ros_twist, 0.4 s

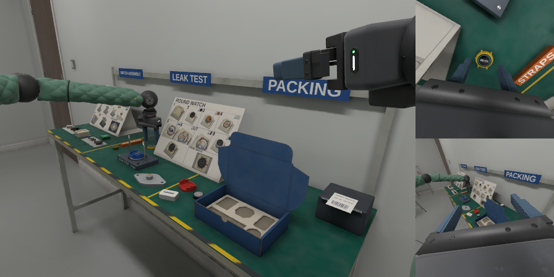R 581 -452 436, 58 81 -11, 81 -56 15, 110. L 902 449 47, -1 0 -100, -26 97 0, 60. Base. Camera 255 -556 438, 69 65 -31, 69 -73 1

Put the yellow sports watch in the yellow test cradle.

right_twist: {linear: {x: 0.001, y: 0.000, z: 0.000}, angular: {x: 0.00, y: 0.00, z: 0.00}}
right_gripper: {position: 0.110}
left_twist: {linear: {x: 0.002, y: 0.002, z: -0.069}, angular: {x: 0.00, y: 0.00, z: 0.00}}
left_gripper: {position: 0.060}
cmd_vel: {linear: {x: 0.000, y: 0.000}, angular: {z: 0.000}}
